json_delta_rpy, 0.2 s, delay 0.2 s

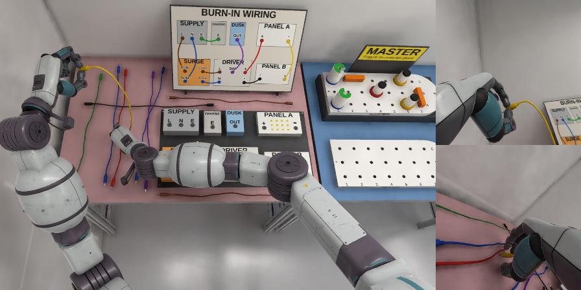R 811 309 28, 41 0 -91, 82 44 37, 32, tips 22 32 153, 34 85 154, 9 84 155. L 854 352 431, 55 -52 -65, -78 -3 -63, 0, tips 27 -44 133, 29 -69 135, 9 -56 79. Base. Camera 216 198 1201, 38 -18 -91, -28 -96 7

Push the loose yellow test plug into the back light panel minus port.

{"right": {"grip": 0.15, "thumb": {"thumb_x": 0.1, "thumb_y": 1.7, "thumb_z": 0.0}, "index": {"index_x": 0.0, "index_y": -4.2, "index_z": 0.0}, "middle": {"middle_x": 0.0, "middle_y": -4.2, "middle_z": 0.0}}}
